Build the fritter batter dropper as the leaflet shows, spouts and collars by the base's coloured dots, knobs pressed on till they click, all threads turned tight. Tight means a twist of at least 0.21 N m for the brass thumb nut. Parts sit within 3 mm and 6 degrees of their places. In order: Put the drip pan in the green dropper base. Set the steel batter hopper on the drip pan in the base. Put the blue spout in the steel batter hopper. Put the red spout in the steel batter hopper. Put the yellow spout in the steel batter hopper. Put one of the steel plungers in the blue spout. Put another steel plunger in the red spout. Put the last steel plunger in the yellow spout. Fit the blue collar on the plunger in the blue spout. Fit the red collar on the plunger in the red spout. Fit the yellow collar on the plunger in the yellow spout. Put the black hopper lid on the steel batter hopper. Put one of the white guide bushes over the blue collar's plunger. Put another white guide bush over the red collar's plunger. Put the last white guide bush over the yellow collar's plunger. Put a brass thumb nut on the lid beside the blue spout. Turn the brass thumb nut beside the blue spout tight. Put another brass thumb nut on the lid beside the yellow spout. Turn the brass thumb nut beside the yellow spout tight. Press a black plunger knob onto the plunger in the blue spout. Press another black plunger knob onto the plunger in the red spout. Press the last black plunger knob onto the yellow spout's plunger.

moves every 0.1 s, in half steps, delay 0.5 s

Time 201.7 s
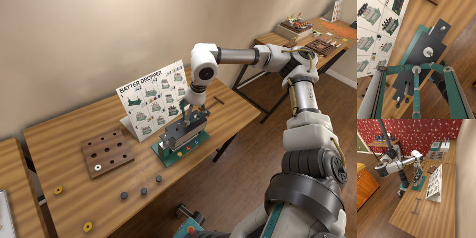C551 R533647360500600500564500423024t500482699i516509700m484510699e620570377

hold
hold
R501496496i501500500
R501480496
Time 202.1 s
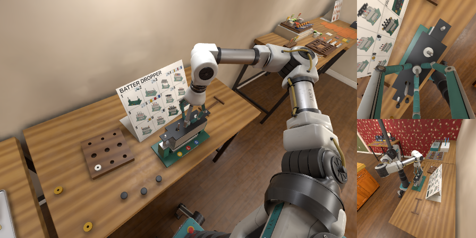C551 R533647360500600500564500423033t500477699i520511699m480512699e620570377

R501456496
R499428496
R499408496
R487412491
R468438481e472468497
R440474468e438468500
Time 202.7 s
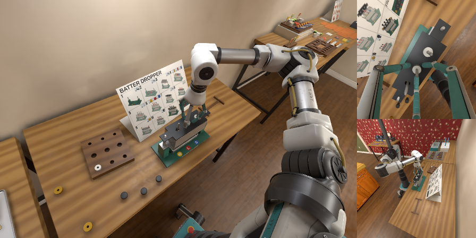C551 R533646360500600500564500423038t500475699i522512699m478513699e620570377

R407506454e408474504
R384530444e381484502
R372546439e367492498
R372554437e366502492
